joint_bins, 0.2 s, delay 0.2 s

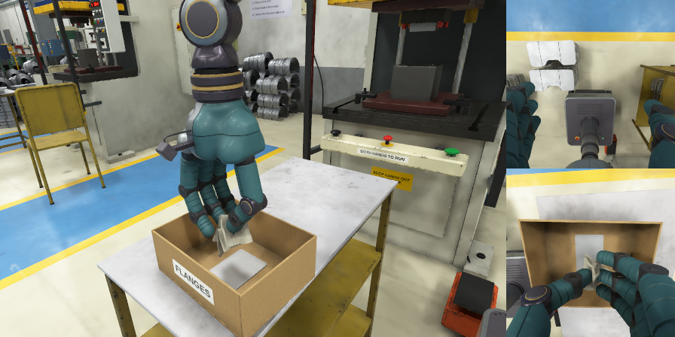R joints 33 47 -28 94 15 28 30, 460 -716 847, 0 1 -100, -5 -100 -1, 3, tips 0 -11 228, 37 23 235, 0 21 232, -37 23 234. L joints -38 50 -28 102 4 38 105, 653 -5 1031, 0 0 -100, 0 -100 0, 202, tips 0 120 232, 37 -117 234, 0 -117 234, -37 -117 234. Torso joints 222. Camera 813 -346 1169, -70 -60 -39, -64 77 -4

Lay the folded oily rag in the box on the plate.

132 136 131 123 130 124 127 0 128 128 128 128 128 128 128 128 128 128 128 128 128 128 128 128 128 128 128 255 128 128 128 128 128 128 128 128 128 128 128 128 128
